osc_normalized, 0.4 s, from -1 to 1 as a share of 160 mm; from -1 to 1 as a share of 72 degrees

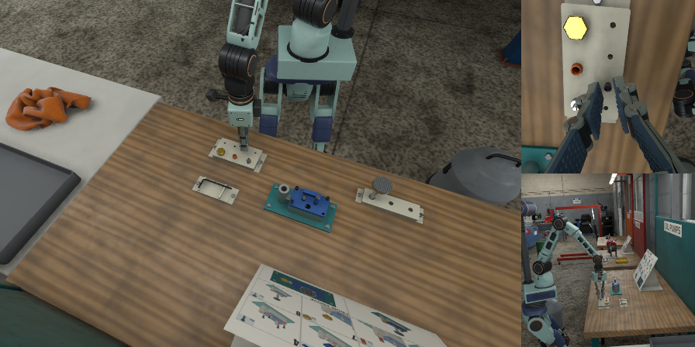R 396 -204 53, 0 0 -100, -100 -1 0, 17. Base. Camera 888 -139 681, -52 -1 -85, -4 100 1

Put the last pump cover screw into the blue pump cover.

[-0.002, -0.007, -0.056, 0.000, 0.000, 0.000, 0.76, 0.000, 0.000, 0.000]
